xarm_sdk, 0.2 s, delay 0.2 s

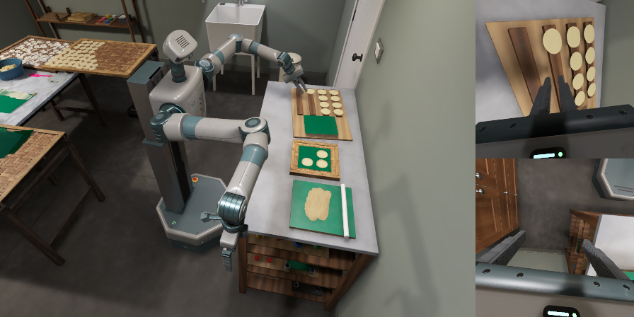R 496 -635 1050, 0 0 -100, 0 100 0, 128. L 625 595 939, 60 6 -80, 79 9 61, 17. Base. Camera 637 -1053 1971, -19 66 -72, 96 26 -1
right.set_servo_cartesian([495.5, -635.4, 1049.8, -180.0, -0.2, 180.0])
right.set_gripper_position(850)
left.set_servo_cartesian([624.6, 595.4, 939.1, 142.8, 0.2, 96.3])
left.set_gripper_position(111)
base.move(0.0, 0.0, 0.0)

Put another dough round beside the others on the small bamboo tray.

right.set_servo_cartesian([495.5, -635.2, 1050.0, -180.0, -0.1, 180.0])
left.set_servo_cartesian([624.9, 679.3, 918.2, 143.0, -0.3, 99.3])
